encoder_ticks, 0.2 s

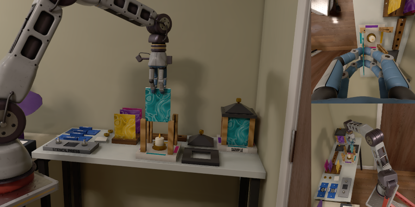R joints 21 21 88 0 70 -45, 799 -206 287, 0 -1 -100, 92 39 0, 0, tips 18 -5 146, 18 7 146, -18 7 146, -18 -5 146. Torso joints 415. Base. Camera -138 -849 470, 80 56 -20, 57 -82 1
2292,2288,3053,2045,2849,1540,0,18,-5,146,18,7,146,-18,7,146,-18,-5,146,415,0,0,2048

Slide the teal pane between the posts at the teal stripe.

2292,2292,3063,2045,2835,1546,0,18,20,129,18,-29,120,-18,-30,120,-18,31,120,415,0,0,2048
